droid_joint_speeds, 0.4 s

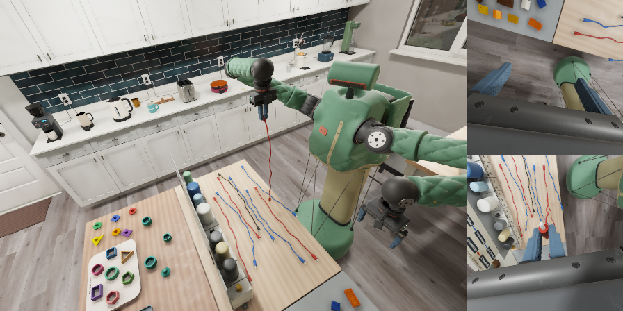R joints 124 34 -85 109 -55 102 -9, 577 -35 646, 0 -1 -100, -100 1 0, 13. L joints 25 107 -16 130 108 -88 34, 483 519 399, 0 0 -100, 0 -100 0, 110. Torso joints 697. Base. Camera 1054 684 1120, -31 -72 -62, -88 47 -10

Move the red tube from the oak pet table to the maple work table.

[-0.11, -0.17, -0.09, -0.02, -0.14, -0.24, 0.11, 1.00, 0.00, 0.00, 0.01, 0.01, 0.01, -0.01, 0.01, 0.00, -0.002, 0.000, 0.000, 0.000]
